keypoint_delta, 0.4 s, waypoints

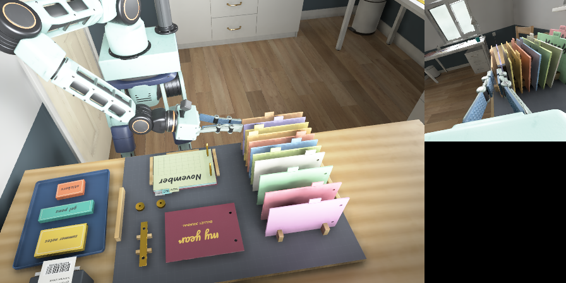R 41 610 654, 95 26 14, 15 0 -99, 11. Base. Camera 745, -3 72 69, 100 5 0

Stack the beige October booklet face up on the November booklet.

R522506503500500499500500499 B500500500
